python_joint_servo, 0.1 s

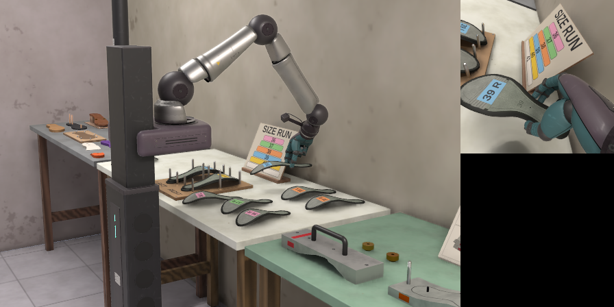R joints 10 58 -4 87 -124 -56 65, 532 21 97, -22 11 -97, 41 91 1, 42, tips 15 17 124, 23 75 126, 7 72 125, -10 42 56, -22 42 51. Torso joints 782. Base. Camera -782 -1775 601, 50 84 -21, 86 -51 0
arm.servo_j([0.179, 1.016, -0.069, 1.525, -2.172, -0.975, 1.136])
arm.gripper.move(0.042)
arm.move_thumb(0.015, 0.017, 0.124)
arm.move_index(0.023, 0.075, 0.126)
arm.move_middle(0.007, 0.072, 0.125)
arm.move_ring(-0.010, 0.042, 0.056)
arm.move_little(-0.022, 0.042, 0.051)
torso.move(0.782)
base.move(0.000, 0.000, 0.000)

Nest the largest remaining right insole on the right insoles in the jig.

arm.servo_j([0.205, 0.929, -0.043, 1.695, -1.998, -0.816, 1.146])
arm.gripper.move(0.027)
arm.move_thumb(0.018, 0.044, 0.118)
arm.move_index(0.022, 0.062, 0.123)
arm.move_middle(0.005, 0.060, 0.121)
arm.move_ring(-0.011, 0.043, 0.056)
